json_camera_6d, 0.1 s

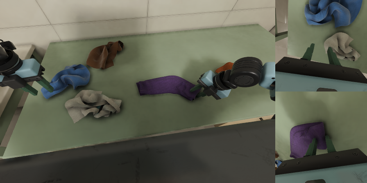R 278 4 538, -25 31 92, 73 69 -3, 29. L -350 -5 413, 0 53 85, 97 -21 13, 45. Base. Head -8 58. Camera 1281, 0 -53 -85
{"right": {"position": [0.278, 0.004, 0.538], "rotation": [0.638, -0.660, 0.397, 0.727, 0.687, -0.027], "gripper": 0.029}, "left": {"position": [-0.350, -0.005, 0.413], "rotation": [-0.250, -0.823, 0.509, 0.968, -0.214, 0.130], "gripper": 0.045}, "base": [0.000, 0.000, 0.000], "head": [-0.140, 1.014]}

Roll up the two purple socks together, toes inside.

{"right": {"position": [0.277, 0.004, 0.540], "rotation": [0.639, -0.659, 0.397, 0.726, 0.687, -0.028], "gripper": 0.020}, "left": {"position": [-0.350, -0.005, 0.413], "rotation": [-0.250, -0.823, 0.509, 0.968, -0.214, 0.130], "gripper": 0.045}, "base": [0.000, 0.000, 0.000], "head": [-0.139, 1.012]}
